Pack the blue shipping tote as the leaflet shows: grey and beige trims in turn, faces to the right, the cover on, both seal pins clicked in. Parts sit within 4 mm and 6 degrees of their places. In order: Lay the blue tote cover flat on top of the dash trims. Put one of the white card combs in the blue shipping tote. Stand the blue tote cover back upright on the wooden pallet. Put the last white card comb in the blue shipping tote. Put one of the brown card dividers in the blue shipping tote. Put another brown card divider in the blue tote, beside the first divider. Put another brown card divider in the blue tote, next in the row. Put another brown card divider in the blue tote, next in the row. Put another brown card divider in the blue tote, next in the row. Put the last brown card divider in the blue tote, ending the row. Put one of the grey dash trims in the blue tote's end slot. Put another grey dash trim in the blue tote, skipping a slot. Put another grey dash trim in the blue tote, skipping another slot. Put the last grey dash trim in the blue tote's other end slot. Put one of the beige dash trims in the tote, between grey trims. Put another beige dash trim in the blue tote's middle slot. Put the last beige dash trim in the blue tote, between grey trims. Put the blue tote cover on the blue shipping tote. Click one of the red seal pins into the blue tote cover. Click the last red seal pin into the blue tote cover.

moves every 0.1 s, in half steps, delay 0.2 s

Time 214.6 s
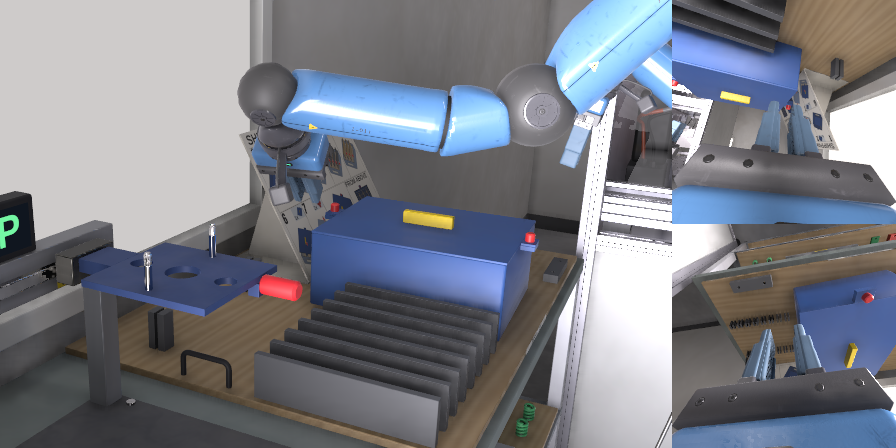C518 R607575593478597508461499408026e686557563 L493576527520571567404500528016e561534483

done
